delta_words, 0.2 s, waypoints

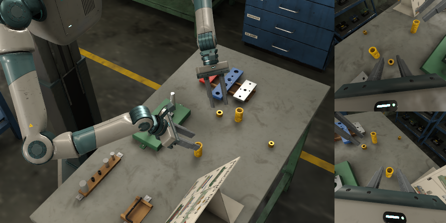R 35 1122 871, 67 72 18, 25 0 -97, 50. L 152 1151 1086, 17 74 -65, -97 0 -25, 46. Base. Camera 1214, -4 74 67, 100 6 0

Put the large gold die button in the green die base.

R right 2 down 5 tipaway 0 L down 5 near 2 tipaway 0 B500500500
